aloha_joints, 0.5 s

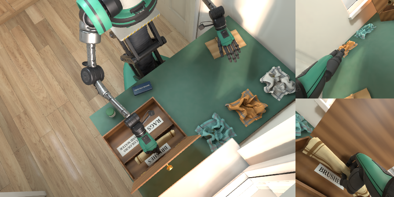R joints 33 35 -24 73 30 -42 8, 645 -349 897, 25 -8 -97, 97 6 24, 2, tips 18 35 106, 18 59 107, 6 45 62, -10 43 56, -22 41 51. L joints -10 38 5 123 34 -62 8, 440 291 933, 14 -2 -99, -98 17 -14, 30, tips 56 -104 74, 27 -143 97, 4 -154 102, -18 -145 97, -40 -123 85. Torso joints 344. Base. Camera 867 -359 2203, -34 11 -93, 58 80 -12
[-0.175, 0.667, 0.087, 2.153, 0.599, -1.086, 0.135, 0.31, 0.056, -0.104, 0.074, 0.027, -0.143, 0.097, 0.004, -0.154, 0.102, -0.018, -0.145, 0.097, -0.040, -0.123, 0.085, 0.567, 0.618, -0.411, 1.268, 0.519, -0.733, 0.143, 0.02, 0.018, 0.035, 0.106, 0.018, 0.059, 0.107, 0.006, 0.045, 0.062, -0.010, 0.043, 0.056, -0.022, 0.041, 0.051, 0.344, 0.000, 0.000, 0.000]

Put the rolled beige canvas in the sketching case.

[-0.175, 0.667, 0.088, 2.153, 0.600, -1.086, 0.135, 0.31, 0.056, -0.104, 0.074, 0.027, -0.143, 0.097, 0.004, -0.154, 0.102, -0.018, -0.145, 0.097, -0.040, -0.122, 0.086, 0.563, 0.573, -0.431, 1.146, 0.513, -0.623, 0.109, 0.00, 0.019, 0.042, 0.103, 0.020, 0.054, 0.105, 0.006, 0.045, 0.062, -0.010, 0.043, 0.056, -0.021, 0.041, 0.051, 0.344, 0.000, 0.000, 0.000]
